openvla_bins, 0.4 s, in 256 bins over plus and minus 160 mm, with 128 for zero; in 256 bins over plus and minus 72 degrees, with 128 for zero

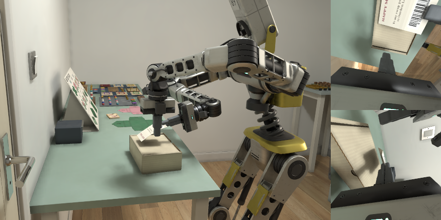R -2 54 1233, -93 30 -22, -22 -92 -32, 0. L -29 78 1112, -3 97 25, 95 -5 29, 0. Base. Camera 497, 3 -97 -25

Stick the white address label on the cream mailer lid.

131 129 125 128 128 128 1 128 128 128 128 128 128 0 128 128 128
